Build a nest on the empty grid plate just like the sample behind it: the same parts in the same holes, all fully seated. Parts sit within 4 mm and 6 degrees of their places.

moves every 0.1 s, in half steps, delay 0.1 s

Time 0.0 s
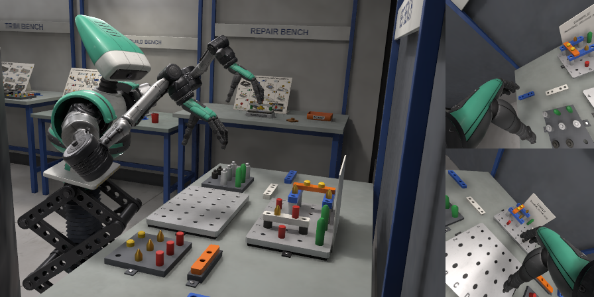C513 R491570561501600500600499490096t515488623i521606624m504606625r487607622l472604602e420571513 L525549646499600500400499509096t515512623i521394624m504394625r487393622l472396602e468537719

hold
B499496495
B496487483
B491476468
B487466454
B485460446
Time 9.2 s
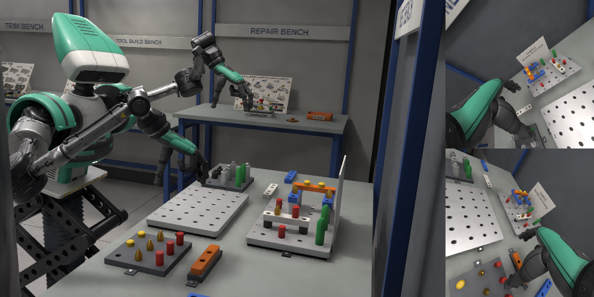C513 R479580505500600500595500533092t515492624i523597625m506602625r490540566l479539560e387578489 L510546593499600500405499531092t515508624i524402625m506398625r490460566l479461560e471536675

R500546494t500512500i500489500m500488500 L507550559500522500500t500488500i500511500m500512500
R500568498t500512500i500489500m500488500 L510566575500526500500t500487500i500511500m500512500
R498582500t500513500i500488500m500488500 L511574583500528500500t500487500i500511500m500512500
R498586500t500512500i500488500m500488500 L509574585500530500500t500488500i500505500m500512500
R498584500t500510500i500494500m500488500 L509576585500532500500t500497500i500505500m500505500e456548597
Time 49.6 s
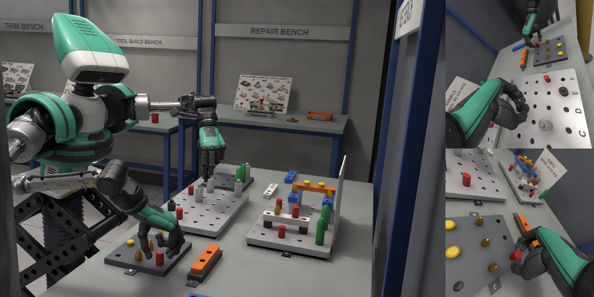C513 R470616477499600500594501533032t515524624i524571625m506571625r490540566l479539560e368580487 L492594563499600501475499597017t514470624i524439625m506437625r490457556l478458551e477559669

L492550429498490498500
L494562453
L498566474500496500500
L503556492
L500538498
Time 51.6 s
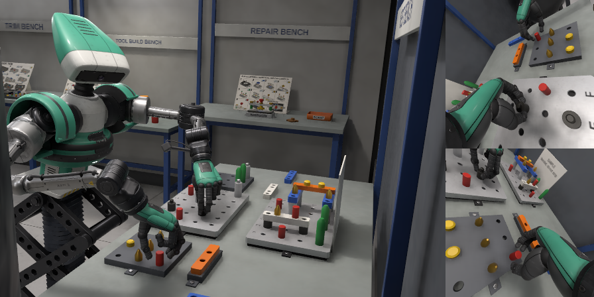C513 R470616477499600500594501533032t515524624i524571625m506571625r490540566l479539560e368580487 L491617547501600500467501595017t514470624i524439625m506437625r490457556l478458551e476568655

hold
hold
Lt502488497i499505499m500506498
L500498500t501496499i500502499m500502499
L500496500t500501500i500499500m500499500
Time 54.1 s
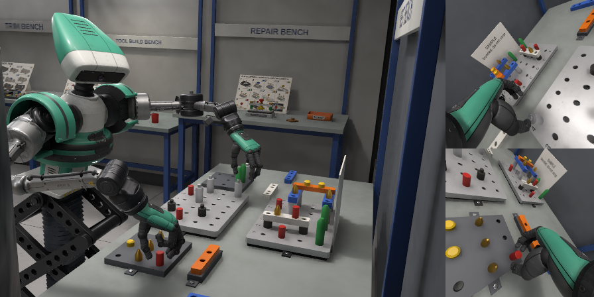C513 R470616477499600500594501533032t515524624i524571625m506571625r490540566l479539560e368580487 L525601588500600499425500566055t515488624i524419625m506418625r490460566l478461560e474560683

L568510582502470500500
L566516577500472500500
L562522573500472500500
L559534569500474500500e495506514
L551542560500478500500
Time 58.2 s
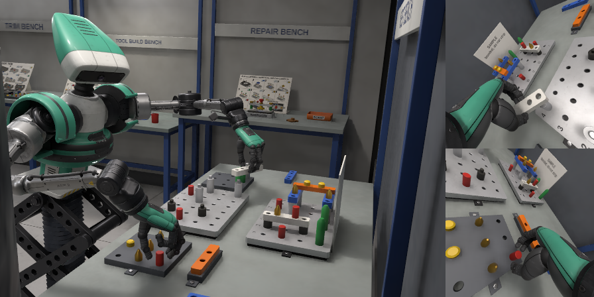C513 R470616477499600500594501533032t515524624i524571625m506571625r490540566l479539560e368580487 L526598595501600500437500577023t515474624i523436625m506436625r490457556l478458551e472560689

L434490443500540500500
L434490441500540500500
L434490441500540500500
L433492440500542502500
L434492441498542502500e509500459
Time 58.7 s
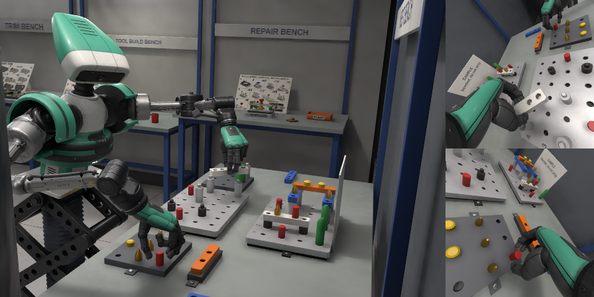C513 R470616477499600500594501533032t515524624i524571625m506571625r490540566l479539560e368580487 L509596580501600501467500595023t515474624i523436625m506436625r490457556l478458551e474560682

L434492441498540500500
L434492441500540500500
L433494440500540500500
L434498441500542500500
L434506441500540500500
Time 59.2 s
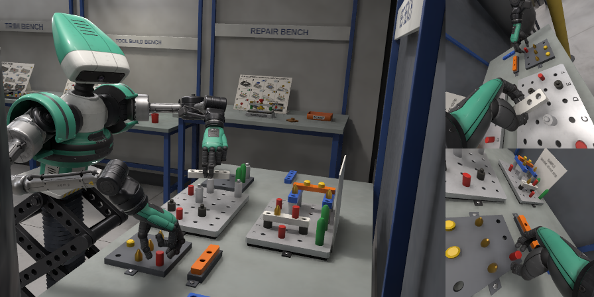C513 R470616477499600500594501533032t515524624i524571625m506571625r490540566l479539560e368580487 L493594565500600500502500600023t515474624i523436625m506436625r490457556l478458551e477561670

L434516441500540502500e499508438
L442532449500536502500
L457546460500528500500
L474554476500516500500
L489546489
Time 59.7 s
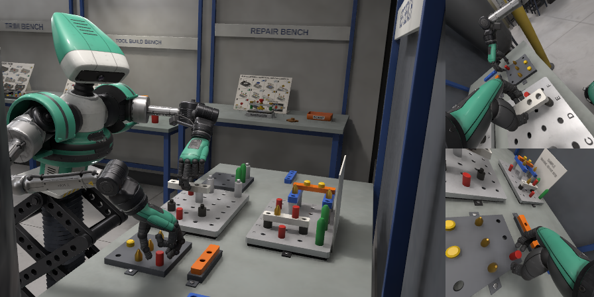C513 R470616477499600500594501533032t515524624i524571625m506571625r490540566l479539560e368580487 L480602552500600501532499595023t515474624i523436625m506436625r490457556l478458551e476564656

L498528500498502500500
L500512502
hold
hold
hold
R500504500t500505500i500495500m500495500 L500504500
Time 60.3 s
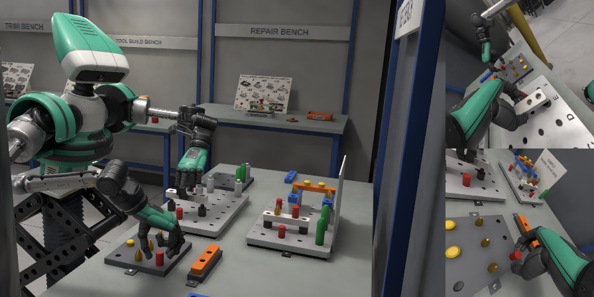C513 R470616477499600500594501533032t515524624i524571625m506571625r490540566l479539560e368580487 L479607551500600500534500594023t515474624i523436625m506436625r490457556l478458551e476568655

R500508502t500511500i500489500m500489500 L500508498
R500510502t500511500i500488500m500489500 L498512498
Rt500502500i500499500m500499500 L498514500498500498500
Rt501507498i499497499m500498499r500501498l500500498 L500514502
Rt502513495i499495497m500495497r500500497 L500514500
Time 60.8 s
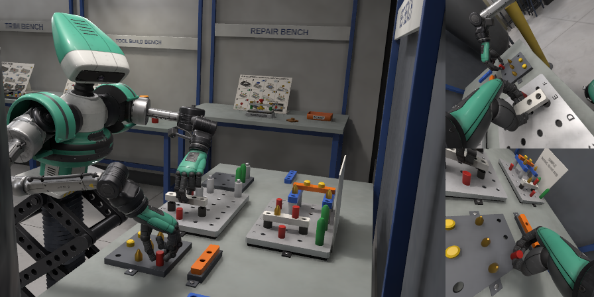C513 R470618477499600500594501533015t515532624i524562625m506562625r490540566l479539559e368580487 L479610551501600499534501594023t515474624i523436625m506436625r490457556l478458551e476570656

Rt502516495i499491497m500491497r500500497l501500497 L500512500
Rr500500497 L500510500
Rt501513496r500500497l501501497 L500506500
Rr500500497
Rr500500497l500500498
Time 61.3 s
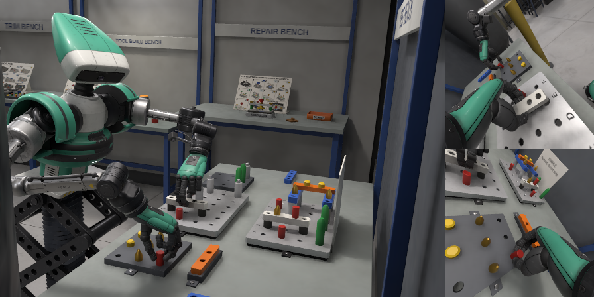C513 R470618477499600500594501533011t515535623i524560625m506561625r490540561l479540555e368580487 L479612551501600499534501594023t515474624i523436625m506436625r490457556l478458551e476571656

Rr500500497l500500498
hold
R500494500r500501498l500501498 Lt501492498i500504499m500503499
R500484500 L498498500t500499500i500500501m500501500
R500472500 Lt500501500i500499500m500499500
R500462500r499501499l500501499 L500496502t500501500i500498500m500498500
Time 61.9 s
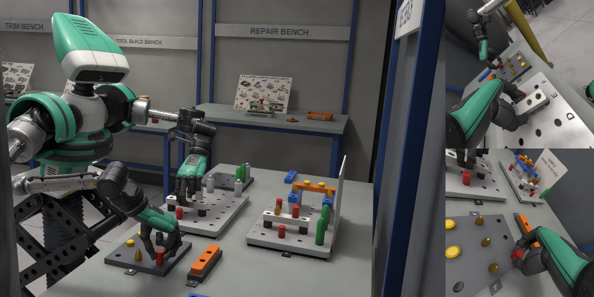C513 R470617477499600500594501533011t515535624i524560625m506561625r491541557l479541552e368580487 L479612551501600499534501594024t515475624i524435626m506435625r490457556l478458551e476571655

R501462510 L500496502t500502500i500498500m500498500
R506472527 Lt500502500i500497500m500497500
R512480553r500501499 L500494500t500506500i500493500m500493500r500500503l501502502
R518482580 L500490500t500504500m500493500r500501503l501502503
R522480600 L500478500t500502500r500502507l501502506
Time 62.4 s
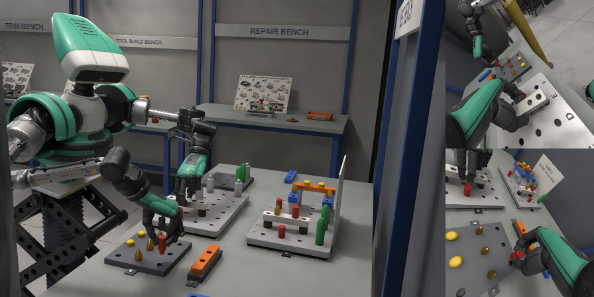C513 R471609482499600500595501533011t515535624i524560625m506561625r490542556l478542551e369579487 L479611551501600499534501594032t515478624i524431626m506431625r490458556l478459552e476571656

R526478608 L500462502r500501504e502476498
R525478610 L509450517500496500500
R525476610 L523446542500488500500r500500502l500500502
R525478612 L537456569500480502500
R527476613 L547470590500476502500r500500502l500500502
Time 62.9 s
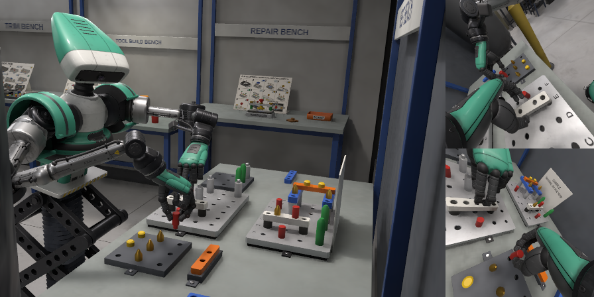C513 R477604508499600500594501533011t515535624i524560625m506561625r490542556l478542551e376582488 L481602554501600499531501595039t515480624i524427626m506426625r490459563l479461558e476566659

R525478610 L552484600500474502500r500500502e494492596
R525478610 L554494603502472500500e488492597
R524478604 L554496601502472500500e483494593
R522480596 L554498601502472500500r500501501e477498588
R518484578 L554496603500472500500e471498584
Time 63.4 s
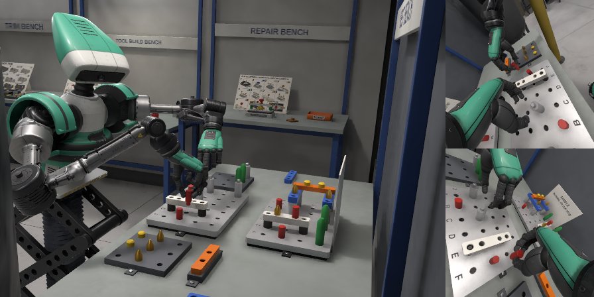C513 R483599535499600500595501533011t515535624i524560625m506561625r490542556l478542551e393587493 L493598578501600499508501600039t515481624i524427626m506426625r490459565l478461560e474564682

R513490559 L554498603500472500500e468498580
R507502537 L552498602502474502500
R503516516 L554498603502474502500
R500520502 L554496601502472500500
L554498601502472500500
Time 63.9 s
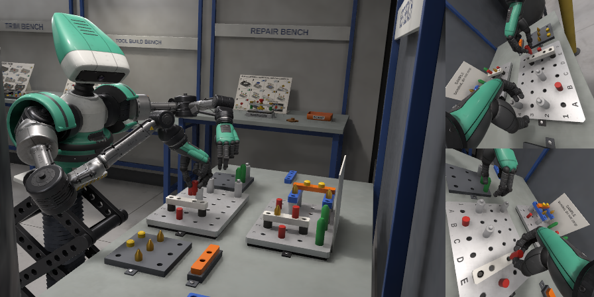C513 R486598549499600500595500533011t515535624i524560625m506561625r490542556l478542551e401588498 L506598604500600499484501599039t515481624i524427626m506426625r490460566l478461560e466564701

L552498600500472500500
L554498603500472500500e462492547
L552502600500472500500e465492541
L553506596502474500500e469494534
L549516590502476500500
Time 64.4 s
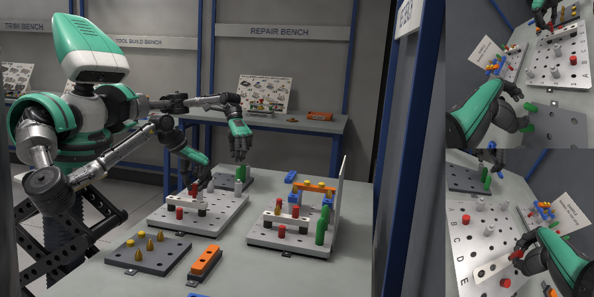C513 R486600548500600500595500533011t515535624i524560625m506561625r490542556l478542551e401589498 L520597630500600499461501592039t515481624i524427626m506426625r490460566l478461560e456563714

L545524586502476500500
L536538571500480500500
L526552550500486500500
L514556527
L505546510
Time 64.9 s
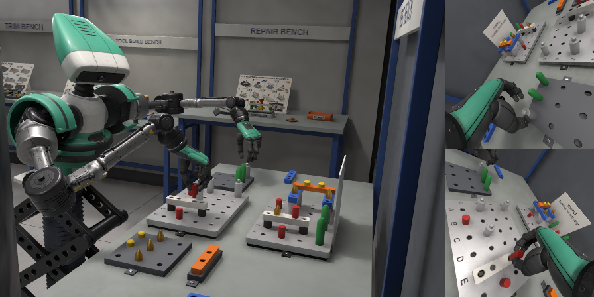C513 R486600548500600500595500533011t515535624i524560625m506561625r490542556l478542551e401589498 L530607649499600500444500583039t515481624i524427626m506426625r490460566l478461560e451565719

L500528500
hold
hold
L500498500
hold
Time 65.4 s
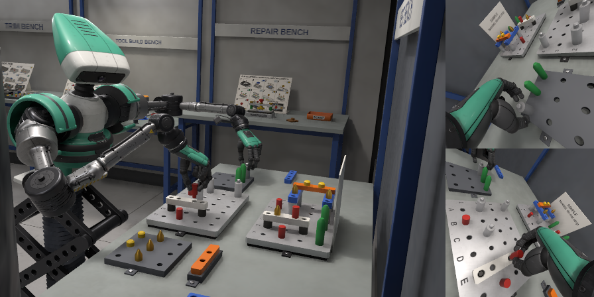C513 R486600548500600500595500533011t515535624i524560625m506561625r490542556l478542551e401589498 L530612650500600500444500583039t515481624i524427626m506426625r490460566l478461560e450566719

L500500500t500497500i500504500m500503500
R498504500498500498500 L500504500t500492500i500510500m500509500
R496506500496500496500e486496495 L500508500t500489500i500512500m500512500
R496512500498500496500 L500508500t500490500i500507499m500506499
R498512500t500514495i498494498m500492496r500501500 Lt500497500i500504499m500505499
R498518500 Li500503499m500502499
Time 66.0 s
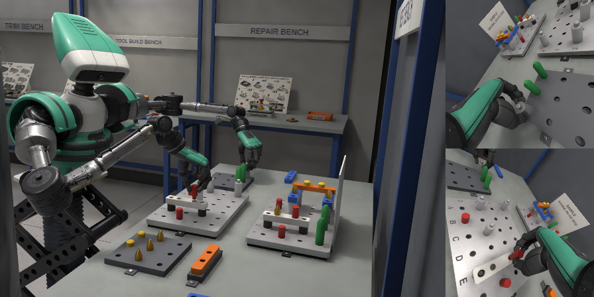C513 R486601548502600499594499533011t515535624i524560625m506561625r490542556l478542551e399589497 L530613650500600500444500583020t515471625i524437626m506435625r490460566l478461560e450566719

R502514500 Lt501493498i499506499m500506499r500499498l501500498
R500514500 Lt502485495i499508498m500507497r500500497
R500512500 Lt502484495i499508498m499508497l501499497
Lt502483495i498509497m499509497r500500497
Lr500500497l501500498
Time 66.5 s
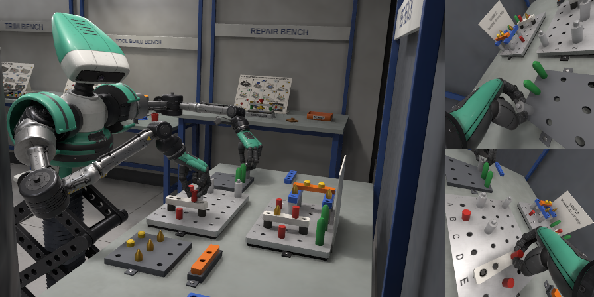C513 R486605548502600499594499533011t515535623i523561625m507561625r490543556l478542551e398590497 L530613650500600500444500583017t515470624i524439625m506437625r490460563l479460557e450566719

Lr500500497l500500498
Lr500500497l500500498
hold
Rt500507498i500497499m499496498 L500494502t501485496i499508498r500499497l500499498
R500498500t500499500i500499500m500499500 L500484502
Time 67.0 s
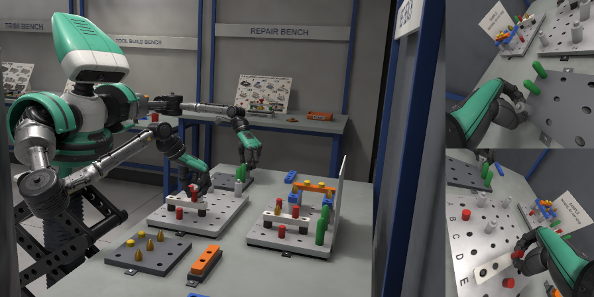C513 R486605548502600499594499533011t515534623i523561625m507561625r490543556l478542551e398590497 L530613650500600500444500583017t515470624i523439625m506438625r490460559l479460554e450566719

R500496500i500501500m500501500 L500468500
R498496500t500499500i500502500m501502500 L498450500t501486496m500507497r500499498l500499498
R498496500t500499500i500503500m500503500 L497430492t501487496i499507498
R498496500t500498500i500503500m500503500 L494408479i499506498r500499499
R500492500t500493500i500507500m500507500r500498503l500499501 L488404453t500488497m500506498r500498499
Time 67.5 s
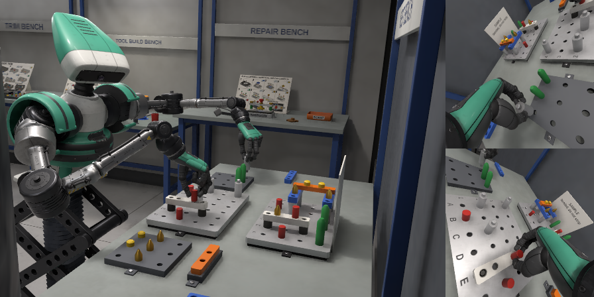C513 R486604548502600499594499533016t515532624i524563625m507564625r490543556l478542551e398590497 L530602649500600500444500583017t515471624i524440626m506438625r490459556l478458551e451564719

R500490500t500493500r500497504l500498505 L482414428
R500482498t500494500r500498506l500499504 L476438404e537480463
R498470498l500499503 L473460391t501488497
R495464490500498500500l500500502 L471478385t501489497
R486468471500494498500r500500502 L471492383
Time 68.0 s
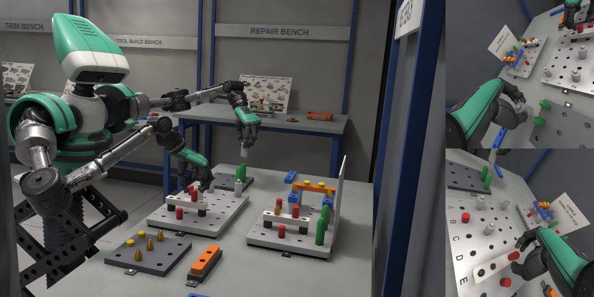C513 R485600548502600499594499533030t515524624i524570625m507570625r490540562l478540556e399589497 L525586628500600500444500583017t514471624i524440626m506438626r490457556l478458551e459560711

R474486446500488498500r500500502l501500502 L469502383
R462504423502484498500r500500502 L469508381
R457516408504482500500r500500502l500500502 L469510381e536492431
R454520402504480498500r500500502 L471514383e534490424
R454520402502480498500l500500501 L471516387e530492422
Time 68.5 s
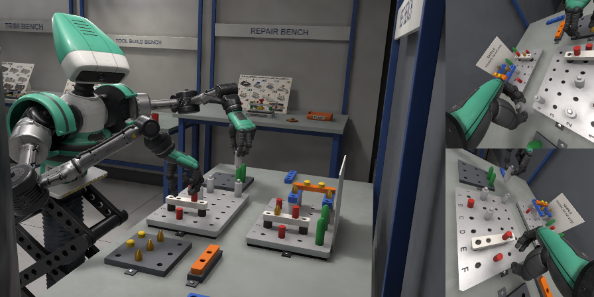C513 R478599531503600501590497544031t515524624i524570625m507570625r490540565l478540558e387586491 L518587599499600500444499583017t514471624i524440625m506438626r490457556l478458551e469559695

R453524404502480498500 L473522391e526500420
R455522404502480498500l501499501 L474526396
R455526404502480498500 L476536404
R457532410502480500500 L478548420
R460536417502482500500 L484560443
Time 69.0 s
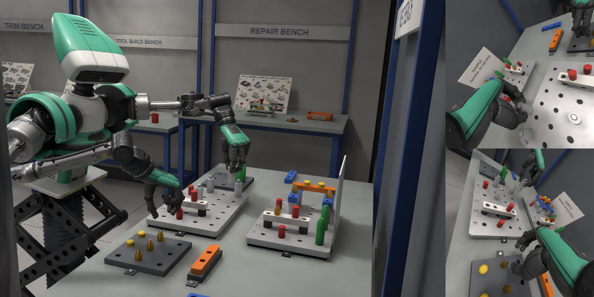C513 R467605507505600503581494559031t515524624i524570625m507570625r490540566l479539560e367579487 L512594573499600501444499583017t514471624i524440625m506438626r490457556l478458551e476559676

R467544433502486500500 L493560467
R478552454500490500500 L497548488
R488550475500494500500e488496501 L500528498
R495538490e496496500
R498522498e498498500 L500502502
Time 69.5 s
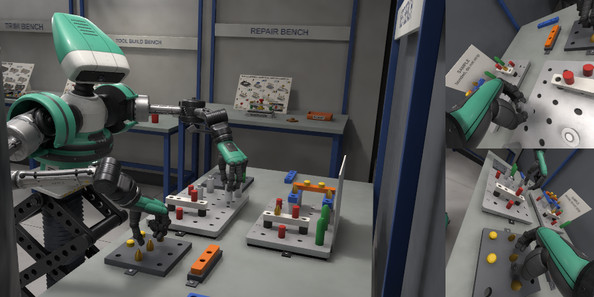C513 R461617495505600505575493566031t515524624i524570625m507570625r490540566l479539560e361577487 L511606567500600500444500583017t514471624i524440625m506438626r490457556l478458551e477564669

R498512502e496506502
Re496504502
hold
R500500500
hold
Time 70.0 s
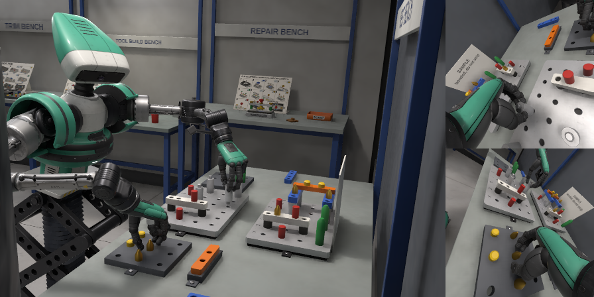C513 R461619494505600505575493566031t515524624i524570625m507570625r490540566l479539560e361577487 L511606567500600500444500583017t514471624i524440625m506438626r490457556l478458551e476564669

hold
hold
R502504502t500504501i500496501m499495501 L500502498
R502508502t500510501i500490501m499490501 L500504496
R502508502t500511500i500489500m500488500 L500510496
R500506500t501503499i500497499m500498499 L500512498
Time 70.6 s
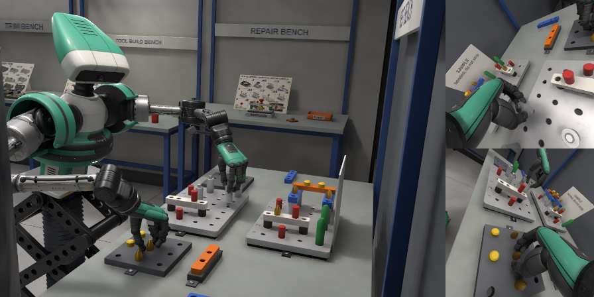C513 R461620495505600505575493566019t515530625i524564626m506563626r490540566l479539560e361578487 L511607566500600500444500583017t514471624i524440625m506438626r490457556l478458551e477564669

Rt501508497i499495498m500495498r500500498l500500498 L500514500e500500500
R500502500t502514496i499493498m499493497r500500497 L500514500e500498502
Rt502517495i499491498m500491497l501500497 L502512500
Rr500500497l501501497 L500510500t502488497
Rt501515495i498492497m500493497r500500497 L500504500
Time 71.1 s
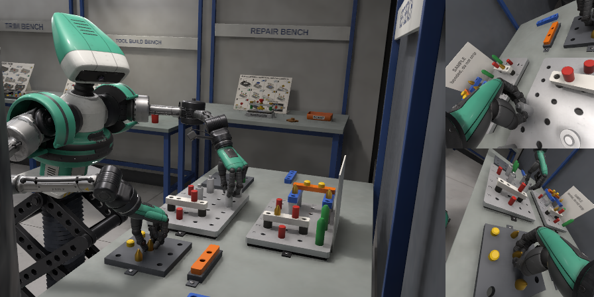C513 R461620494505600505575494566009t515535624i524560625m506559625r490540563l479539557e361578487 L511610566500600500444500583017t514471624i524440625m506438626r490457556l478458551e477565669

Rr500500497l500500498
Rr500500497l500500498
hold
Rr500501497l500501498
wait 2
R500490500r499501498l500501498 Lt501494499i499502499m500503499
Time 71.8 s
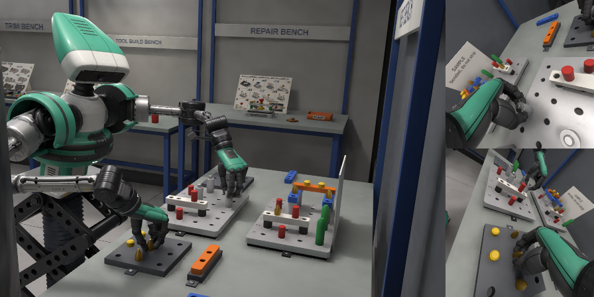C513 R461620495505600505575494566009t515535624i524559625m506559625r491541558l479540553e361578487 L511611566500600500444500583017t515471624i524440625m506438626r490457556l478458551e476565669

R500478500 Lt499500500i500501500m500501500
R500458500 L500496500t500501500i500499500m500499500
R502446506r500502499 Lt500501500i500498500m500498500
R507438533500502500500 L500494502t500502500i500497500m500497500
R515440563500504500500 L498494502t500502500i500497500m500497500
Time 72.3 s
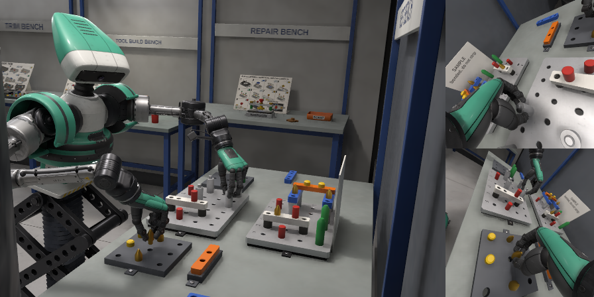C513 R462612495505600505575493566009t515535624i524559625m506559625r490543556l478541551e362577487 L511610566500600500444500583021t515473625i524438626m506436626r490457556l478458551e477565669

R521452592500506500500 L500492502t500508500i500490500m500492500r500502504l500501503
R524466608500506500500 L500488500t500512500i500485500m500487500
R525478616500508500500 L500470500t500513500i500484500m500486500r500502507l501502506
R525482618500508500500 L502454504500498500500t500508500l500500503
R525484618500508498500 L518450528500494500500l500500503
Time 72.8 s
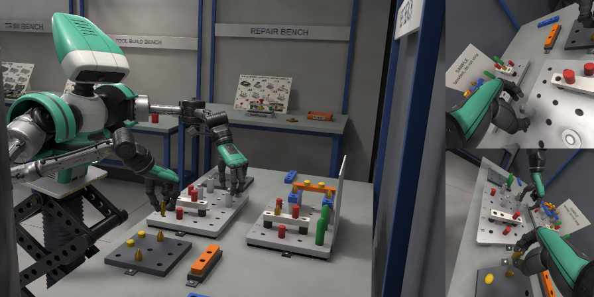C513 R467603520505600504578494562009t515535624i524559625m506559625r490543556l478541551e368580487 L511606566500600500444500583050t514486625i524421626m506421626r490459562l478460556e477564669

R525484616500506498500 L536458555500490500500r500500502l500500502
R525486612500506500500 L554476581500486500500r500500503l501501503
R522488602500506500500e569520518 L561492591500484500500e489494559
R518490580500506500500 L566504598500482500500e487498561
R512496555 L566508598500482500500e485502557
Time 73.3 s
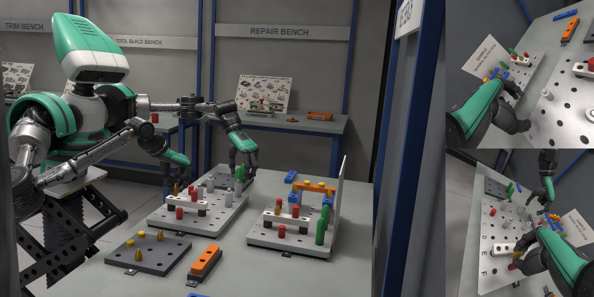C513 R473600547505600503582494557009t515535624i524559625m506559625r490543556l478541551e384587491 L522599583500600500436500577055t515488625i524419626m506419626r490459566l479461559e475561678

R506510531 L564510597500482500500e486506551
R501520512 L565512595500482500500e484506547
R498518500 L565512595502482500500
L565510595500482500500
L564510597500482500500
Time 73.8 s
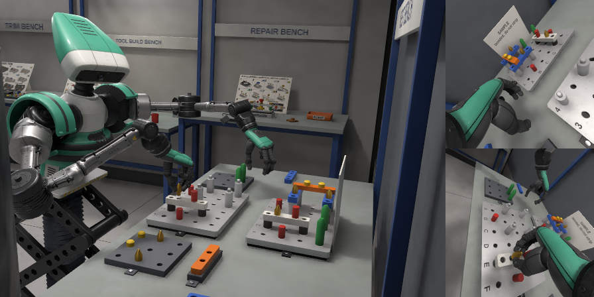C513 R474602552505600503582494556009t515535624i524559625m506559625r490543556l478541551e389589493 L538602607500600500425500566055t515488625i524419626m506419626r490459566l479461559e471562691

L566512598500480500500
R500500500 L566512598502480500500
L566510598502482498500e491498517
Rt500514495m500492496l500501500 L564510597500482498500e495496512
L564510597500482498500
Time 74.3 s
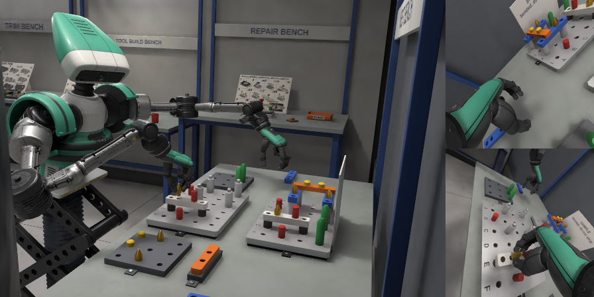C513 R474603552505600504582494556009t515535624i524559625m506559625r490543556l478541551e388589493 L555605631500600500415500553055t515488625i524419626m506419626r490459566l479461559e469564697

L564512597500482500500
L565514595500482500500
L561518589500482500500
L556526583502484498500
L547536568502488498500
